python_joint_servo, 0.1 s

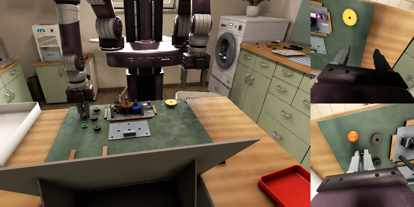R joints 24 27 37 107 1 9 -25, 342 -311 26, 0 0 -100, -1 100 0, 14. L joints -9 9 33 108 2 31 7, 380 133 147, 0 -2 -100, 1 100 -2, 70. Torso joints 789. Base. Camera 1026 -135 444, -86 15 -49, 17 99 1
right.servo_j([0.412, 0.471, 0.642, 1.875, 0.019, 0.151, -0.439])
right.gripper.move(0.014)
left.servo_j([-0.162, 0.151, 0.570, 1.879, 0.031, 0.542, 0.125])
left.gripper.move(0.070)
torso.move(0.789)
base.move(0.000, 0.000, 0.000)

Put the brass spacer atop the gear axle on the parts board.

right.servo_j([0.410, 0.474, 0.642, 1.872, 0.015, 0.152, -0.433])
right.gripper.move(0.024)
